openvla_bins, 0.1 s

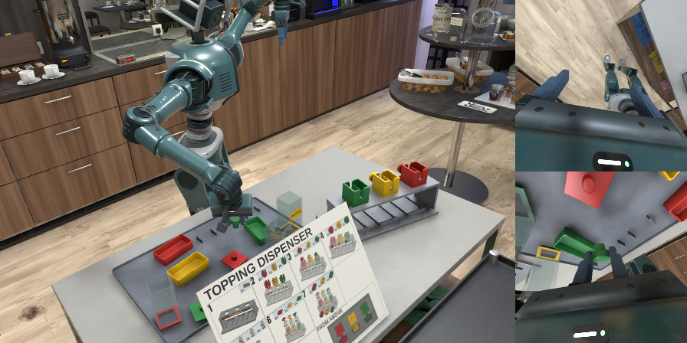R -65 145 1216, 6 54 84, -100 4 4, 29. L 108 -563 1752, 6 86 50, -18 50 -85, 110. Base. Camera 831, -6 -86 -50

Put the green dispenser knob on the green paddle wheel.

143 114 127 113 124 125 0 128 128 128 128 128 128 255 128 128 128
